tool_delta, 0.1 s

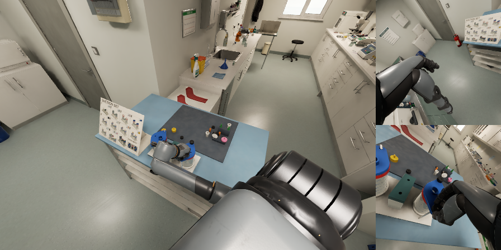R -37 658 407, 0 100 0, 68 -1 73, 18, tips 15 29 123, 25 63 124, 6 64 124, -14 42 56. L -577 225 -126, 0 100 0, 62 0 -79, 96, tips 17 13 122, 29 -106 123, 6 -107 125, -18 -107 121. Base. Head -38 45. Camera 825, 0 71 71, 100 0 0

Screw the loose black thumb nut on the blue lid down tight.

R499501500500500500486t501506499i500498499m500498499r500500500 L500500500 B500500500 E500500
